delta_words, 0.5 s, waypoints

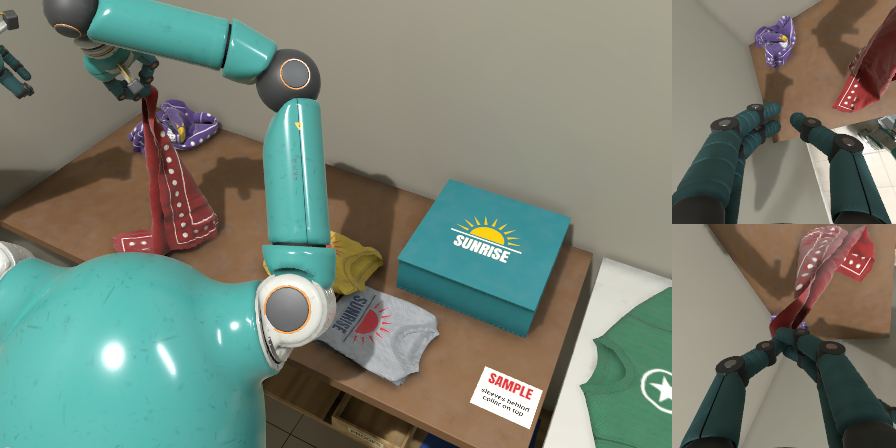R -329 523 914, 7 82 57, -77 41 -49, 0, tips 0 -6 145, 12 -1 145, -12 5 148. L -546 536 945, 12 82 56, 62 38 -69, 9, tips 0 15 145, 12 -11 147, -12 -11 147. Base. Camera 897, 0 68 74, 100 0 0

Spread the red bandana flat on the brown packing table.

R right 2 up 13 near 1 tipaway 2 tipleft 2 open 1t500513494i500494497m500488494 L right 11 down 26 near 1 cw 5 tipright 7 open 36t500516500i500481500m500480499 B500500500
